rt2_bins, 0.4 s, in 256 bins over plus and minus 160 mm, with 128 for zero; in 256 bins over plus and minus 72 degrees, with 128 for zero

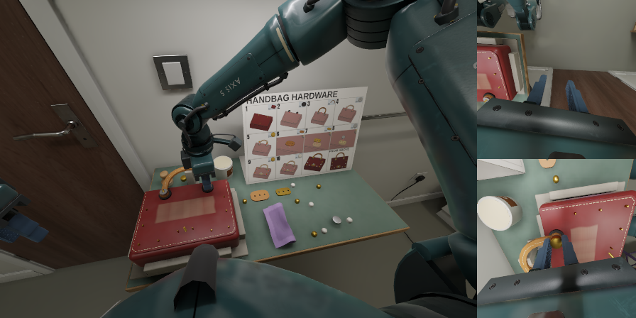R 421 22 115, 0 0 -100, -99 -11 0, 21. L 307 349 173, 1 1 -100, 16 99 1, 39. Base. Head -10 43. Camera 111 -15 481, 72 -13 -68, -18 -98 0

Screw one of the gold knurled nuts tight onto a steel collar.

0 128 127 127 128 128 148 172 128 128 128 128 128 128 165 128 128 128 128 128
